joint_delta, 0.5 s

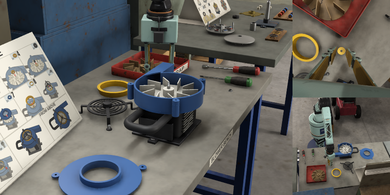R joints 24 46 105 0 30 73, 733 -311 31, 0 0 -100, -99 12 0, 44. Torso joints 104. Base. Camera 817 1106 603, -3 -92 -40, -100 3 0

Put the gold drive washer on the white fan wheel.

R500506500500494527491 B500500500
